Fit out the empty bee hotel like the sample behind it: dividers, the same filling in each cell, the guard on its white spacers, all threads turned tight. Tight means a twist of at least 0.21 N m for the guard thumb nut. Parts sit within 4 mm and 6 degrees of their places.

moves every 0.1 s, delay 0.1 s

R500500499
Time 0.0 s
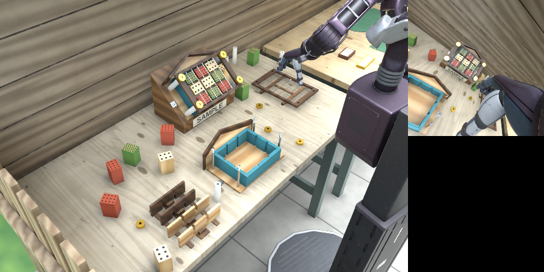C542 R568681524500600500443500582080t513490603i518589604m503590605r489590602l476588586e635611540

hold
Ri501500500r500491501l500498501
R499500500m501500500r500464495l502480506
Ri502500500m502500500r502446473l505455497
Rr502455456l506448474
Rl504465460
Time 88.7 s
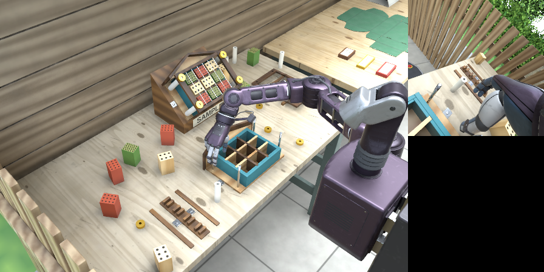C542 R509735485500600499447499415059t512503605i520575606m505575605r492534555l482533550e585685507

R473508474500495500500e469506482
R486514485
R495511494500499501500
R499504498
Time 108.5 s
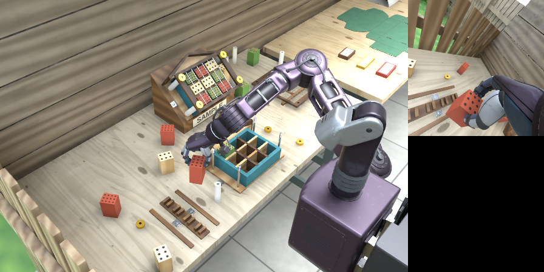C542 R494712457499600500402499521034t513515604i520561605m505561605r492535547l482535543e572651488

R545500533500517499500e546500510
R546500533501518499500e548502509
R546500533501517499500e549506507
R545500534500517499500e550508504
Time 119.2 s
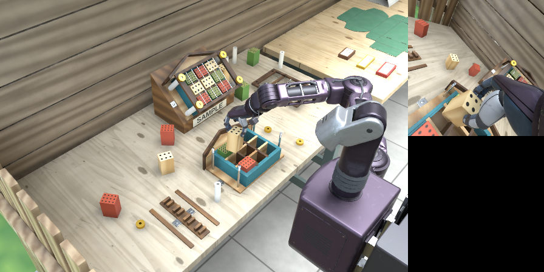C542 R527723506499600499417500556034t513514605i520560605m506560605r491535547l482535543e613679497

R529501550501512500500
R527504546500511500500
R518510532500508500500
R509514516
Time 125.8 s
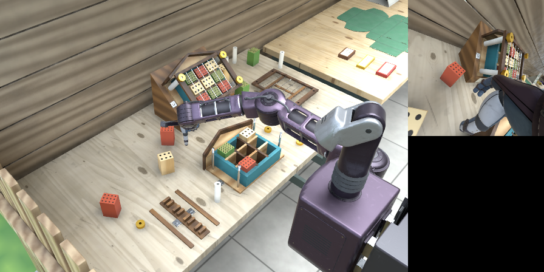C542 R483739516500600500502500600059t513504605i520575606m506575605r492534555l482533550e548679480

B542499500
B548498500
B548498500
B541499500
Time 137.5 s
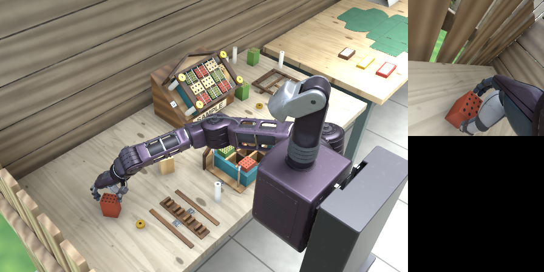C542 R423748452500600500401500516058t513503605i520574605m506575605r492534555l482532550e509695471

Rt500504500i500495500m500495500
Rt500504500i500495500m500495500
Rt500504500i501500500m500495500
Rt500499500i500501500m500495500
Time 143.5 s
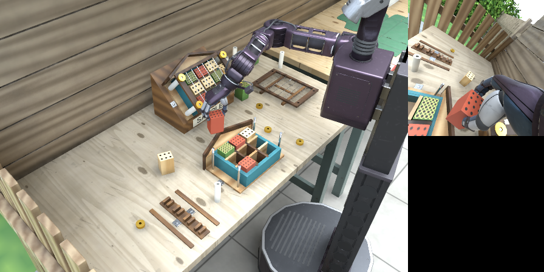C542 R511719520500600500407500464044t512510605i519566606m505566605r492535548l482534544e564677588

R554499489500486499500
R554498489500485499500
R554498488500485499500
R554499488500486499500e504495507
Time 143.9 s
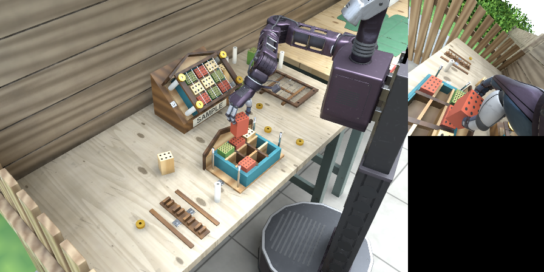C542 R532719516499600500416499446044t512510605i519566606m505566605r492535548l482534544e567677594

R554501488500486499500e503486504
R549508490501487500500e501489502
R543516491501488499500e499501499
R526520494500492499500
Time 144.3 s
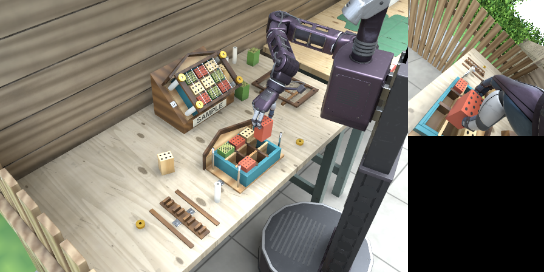C542 R552721512499600500427499432044t512510605i519566606m505566605r492535548l482534544e568673596

R511519497
R502512498
hold
hold
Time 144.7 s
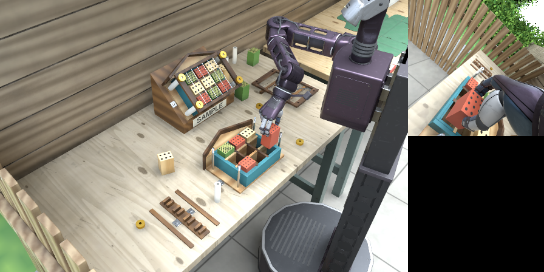C542 R557728511500600500430500428044t512510605i519566606m505566605r492535548l482534544e568678596

hold
R499509499
R498519499499500499500
R498522499
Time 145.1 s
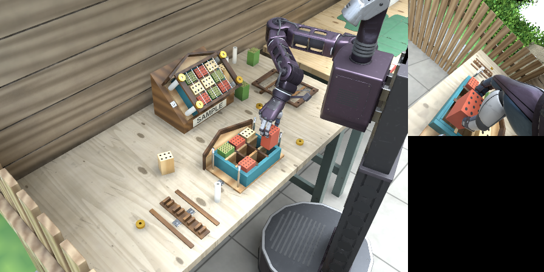C542 R557729511500600500430500428044t512510605i519566606m505566605r492535548l482534544e568680596

R499521499
R500526500
R501531499
R501529500
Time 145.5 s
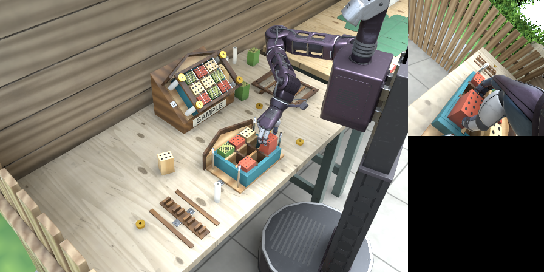C542 R556740511501600499430500428044t512510605i519566606m505566605r492535548l482534544e568688596

R501520499
R500510499
R500503499
hold
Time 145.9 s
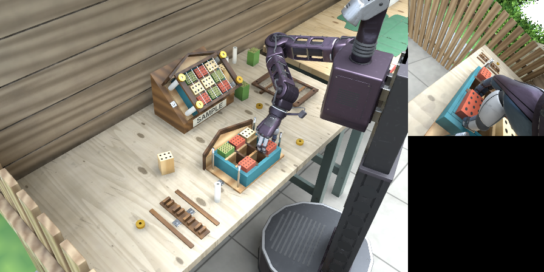C542 R556747511501600499430500428044t512510605i519566606m505566605r492535548l482534544e570695596

hold
R500501500t501510499i500495499m500495499
R500502500t500499500i500499500m500499500
R500501499t500498500i500502500m500502500
R501498499t500496500i500504500m500504500
R501487499t500491500i500512500m500512500r500500502l500500501e497487499
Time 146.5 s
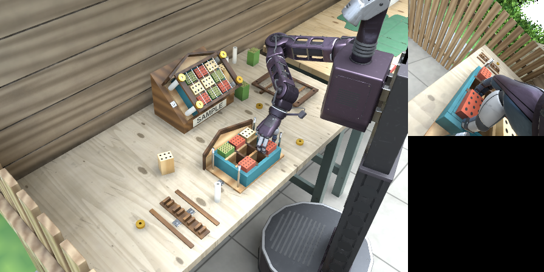C542 R556748511501600499430500428048t512507605i520568606m505568606r492535548l482534544e570696596

R500474499500502500500t500489500i500513500m500513500r500499503l500499503e495477499
R500459499500507500500t500493500i500509500m500509500
R501449499500511500500t500498500r500499505l500499505e493456494
R500442499501514500500e494434490
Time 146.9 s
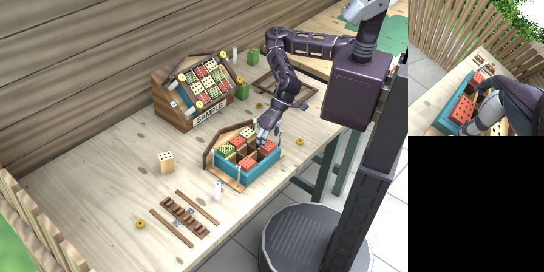C542 R556736511501600498426500433070t512497605i520580606m505580606r492534551l482533546e568688595

R500441499501514500500e502416487
R500439499500515500500r500500502e512415487
R500439501500516500500e523420490
R498443511500517500500e530436499
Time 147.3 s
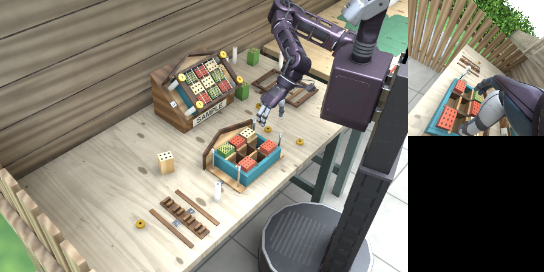C542 R556712511500600499414499449069t512498605i520580606m505580606r492533555l482533549e569659591

R494448523501519500500e538445509
R490463539500519500500e538466522
R486478549500518500500e534486532
R484490557500517499500
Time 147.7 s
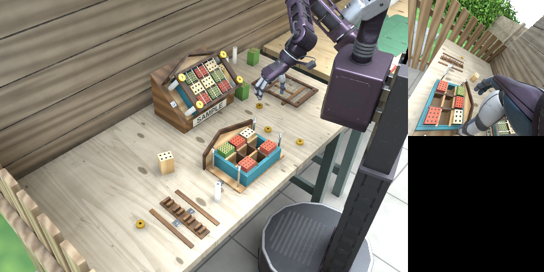C542 R553694522500600499404499472069t512498605i520580606m505580606r492533555l482533549e582637594

R483497559501516499500
R484500558501515500500e533503531
R484501558501515500500e534501526
R484500557501515500500e530505524
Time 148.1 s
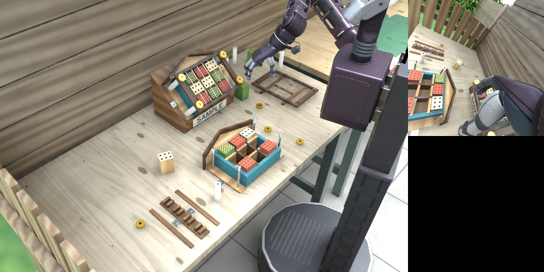C542 R547693545500600499400500493069t512498605i520580606m505580606r492533555l482533549e594639608

R484499557501515500500
R483500557501515500500
R484500557501515500500
R484500556501515500500
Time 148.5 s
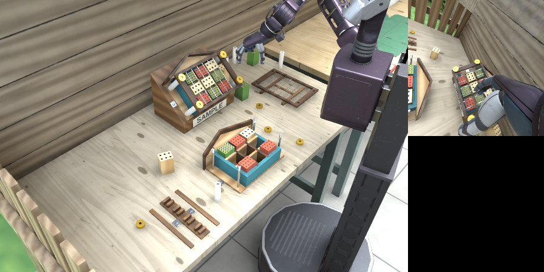C542 R540693569500600499401501514069t512498605i520580606m505580606r492533555l482533549e605643618

R484499558501516500500
R484499558501515501500e513508509
R484499557501515501500
R484499557501515501500
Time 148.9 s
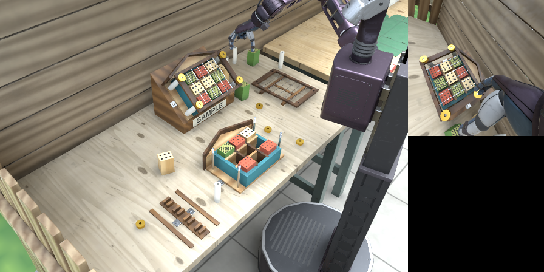C542 R535693589500600499405501532069t512498605i520580606m505580606r492533555l482533549e611648623

R483499558501516500500
R483500557501515500500
R483500557501515500500
R484501557502516500500e491504498
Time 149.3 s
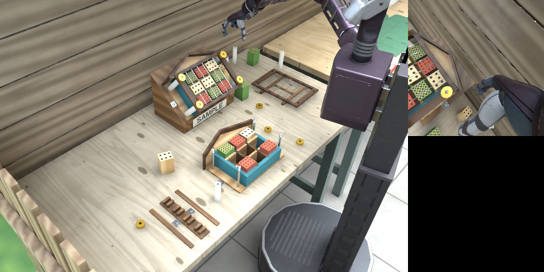C542 R527693615500600499415501553069t512498605i520580606m505580606r492533555l482533549e612651625

R484504556502516500500
R485516549501514501500
R487531541501512501500
R491545527
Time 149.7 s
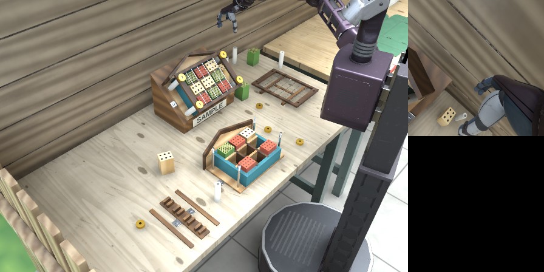C542 R522697637500600499428501569069t512498605i520580606m505580606r492533555l482533549e607654624

R495554514501503501500
R498559504
R499560499
R500560498
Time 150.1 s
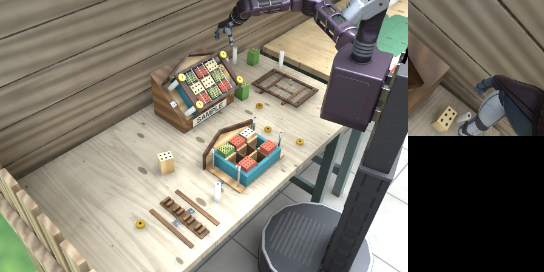C542 R520719644500600500431500572069t512498605i520580606m505580606r492533555l482533549e604664626

R500556498e492524500
R500545498e492520499
R500530498
R501516498
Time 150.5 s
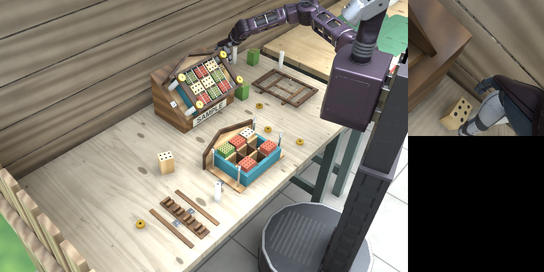C542 R520739643500600500431500572069t512498605i520580606m505580606r492533555l482533549e601674626

hold
hold
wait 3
R500498498
hold
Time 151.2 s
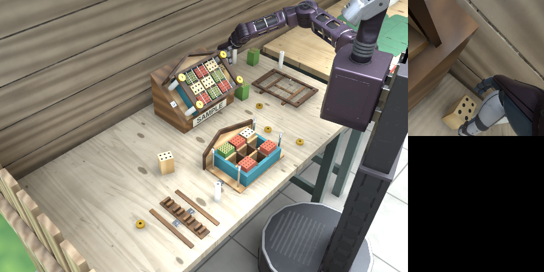C542 R520742643500600500431500572069t512498605i520580606m505580606r492533555l482533549e601677627

hold
R500499499
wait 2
R500507499500501500500t500504500i500496500m500496500
R500516499500503499500
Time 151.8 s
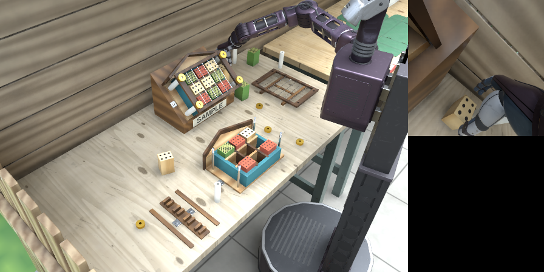C542 R520742643500600500431500572069t512498605i520580606m505580606r492533555l482533549e601677626

R501521499500504499500m500496500
R501518499500503500500t500503500i500496500m500495500
R501511498t500503500m500495500
Rt500503500i500496500m500495500
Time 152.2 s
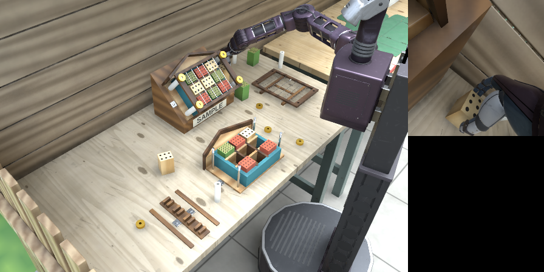C542 R520749643500600500434500575059t512503605i520575606m505574606r492533555l482533549e599681626

Rt500503500i500496500m500495500
Rt500503500m500495500
Rt500503500i500496500m500495500
Rt500503500i500496500m500494500
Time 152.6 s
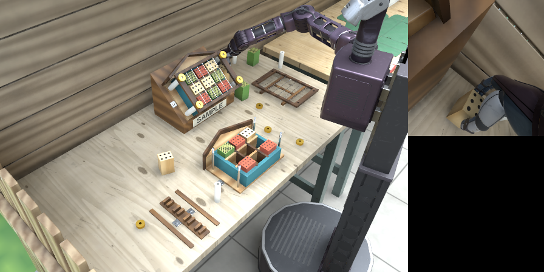C542 R520750643500600500434500575050t513506605i520571606m505569606r492533555l482533549e599681626

Rt500504500i500496500m500500499
Rt500499500i500495500
Ri500495500
R500497499t500503500i500498500m500497500
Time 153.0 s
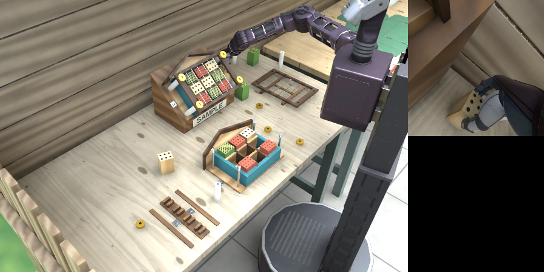C542 R520750643500600500434500575047t513507605i520567606m505568605r492533555l482533549e599681626

R500487499501499500500t501513499i500496499m500493499r500501498l501500499
R500473499501497500500t501520498i499494499m500490499r500500497l501500498
R501457499500493500500t501520497i499492498m500491498e509476504
R501446499500489500500i499490498m500490498r500500498l501500498
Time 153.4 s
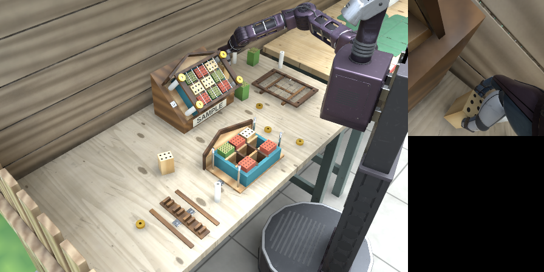C542 R519746643500600500433500574045t513508605i520566605m505566605r492534554l482533549e600679626

R504442497500487500500t501519497m500489497r500500498l500500498
R508443495500486500500r500500498
R520449490500484500500r500500498l500500498
R532459484500483500500
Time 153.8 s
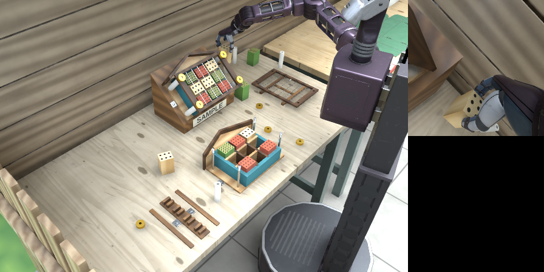C542 R522721642500600501420500560044t513509604i520565605m506565605r492534551l482533546e607669628

R544475478500484499500t501520497m499490498r500500498l500501498e550491511
R550487474500484499500e551496509
R550497469499484499500e551503507
R546500463499484499500r499501499l500501499e546506504
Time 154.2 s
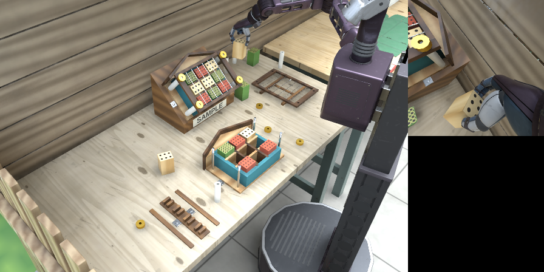C542 R539712634500600501408499540044t513509604i520565605m505565605r492533549l482534544e625664632

R539500456499484499500
R532500450499483499500
R522501445499483499500
R512501442499483500500r500501499l500501499
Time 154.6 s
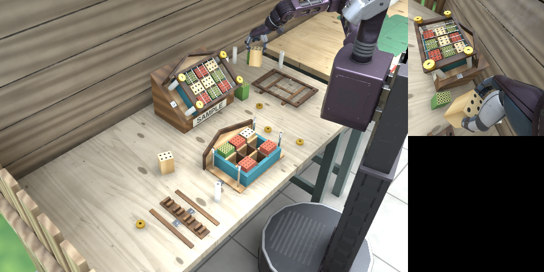C542 R553712617500600501402500519044t513509604i520565605m505565605r491534548l482535543e640667633

R503500440500484500500
R496500440500485499500e472488498
R490501441499486499500e463484496
R486501441499487499500
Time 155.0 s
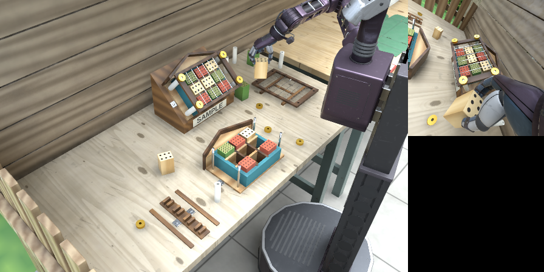C542 R554712594500600501400500498044t513509604i520565605m505565605r491535547l482536543e635665633

R484500441499487500500
R483500442499487500500
R484500443499487500500
R484500442500487500500e449489478
